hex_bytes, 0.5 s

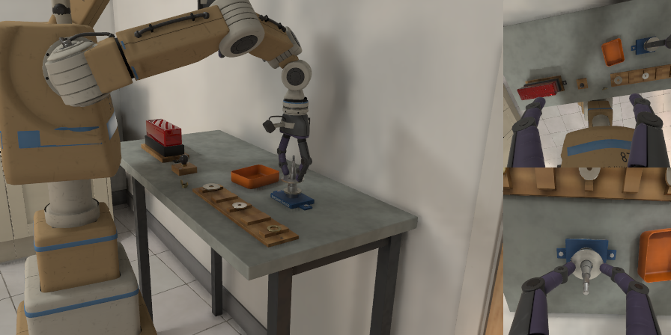R 104 364 1092, 0 100 0, -51 0 86, 37, tips 0 -26 146, 0 27 147. L -106 91 1314, 0 100 0, 41 0 -91, 126, tips 0 75 146, 0 -74 147. Base. Camera 437, 0 31 95, 100 -1 0

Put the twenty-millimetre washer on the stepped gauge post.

8047FA879800800800D34800800800800800800800800800800800800000800800800800800800800800800
